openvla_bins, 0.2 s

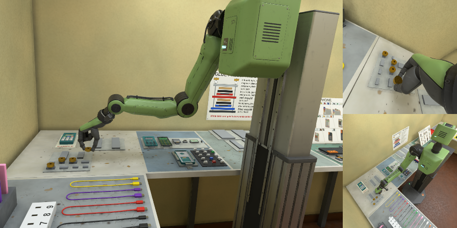R -344 140 1069, -10 97 23, -99 -12 8, 12, tips 15 27 125, 15 64 125, 6 44 64, -10 42 57. Base. Camera 478, 7 -97 -23

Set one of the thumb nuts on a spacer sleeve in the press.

160 123 128 128 128 128 0 128 128 128 128 128 128 128 128 128 128 128 128 128 128 128
